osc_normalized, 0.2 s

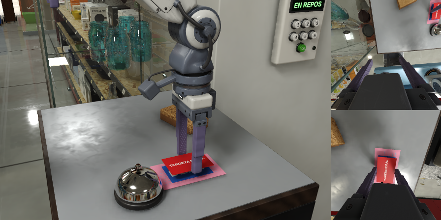R 719 -170 32, 0 0 -100, -1 -100 0, 53. L 538 161 289, 0 0 -100, 0 -100 0, 80. Camera 479 -627 370, 35 83 -42, 92 -39 0

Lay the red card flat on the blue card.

[0.001, 0.000, -0.051, 0.000, 0.000, 0.000, -0.23, 0.000, 0.000, 0.000, 0.000, 0.000, 0.000, -1.00]
